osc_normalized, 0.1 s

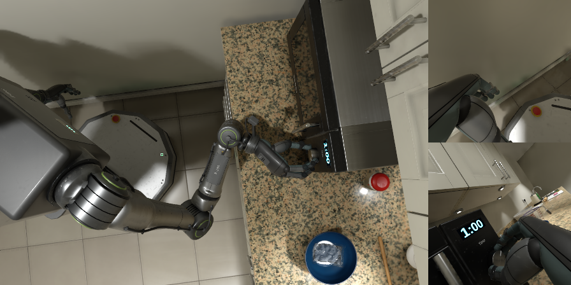R 497 -634 1073, 71 -67 -23, -60 -74 30, 30, tips 19 31 148, 26 79 150, 4 80 149, -15 73 145, -32 75 130. L 125 293 489, -13 -47 -87, -76 -51 39, 114, tips 18 13 147, 25 -124 148, 5 -125 149, -15 -125 145, -33 -123 122. Camera 286 -434 2098, 6 5 -100, 61 -79 0

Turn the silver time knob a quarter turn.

[0.000, 0.000, 0.000, 0.079, -0.084, -0.001, 0.73, 0.000, 0.000, 0.000, 0.000, 0.000, 0.000, 0.000, 0.000, 0.000, 0.000, 0.000, 0.000, 0.000, 0.000, 0.000, 0.000, 0.000, 0.000, 0.000, 0.000, 0.000, -1.00, 0.000, 0.000, 0.000, 0.000, 0.000, 0.000, 0.000, 0.000, 0.000, 0.000, 0.000, 0.000, 0.000, 0.000, 0.000]
